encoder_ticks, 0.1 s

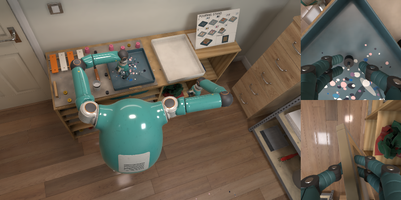R joints 107 118 -124 114 92 -51 -3, 303 -528 -14, 1 0 -100, 96 27 1, 9, tips 0 -13 144, 12 13 146, -12 12 146. L joints 105 40 -75 95 -90 88 134, 480 17 81, 0 0 -100, 56 83 0, 27, tips 0 23 145, 12 -22 147, -12 -21 146. Torso joints 423. Base. Camera -442 97 1476, 44 -17 -88, -13 -98 13
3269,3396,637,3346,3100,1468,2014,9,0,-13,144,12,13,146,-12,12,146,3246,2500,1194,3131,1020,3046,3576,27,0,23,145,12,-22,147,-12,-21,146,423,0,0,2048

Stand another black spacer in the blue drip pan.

3268,3396,637,3348,3097,1469,2018,0,0,6,135,12,-6,137,-12,-2,139,3242,2590,1210,3269,1042,3055,3512,27,0,22,145,12,-21,147,-12,-21,146,423,0,0,2048
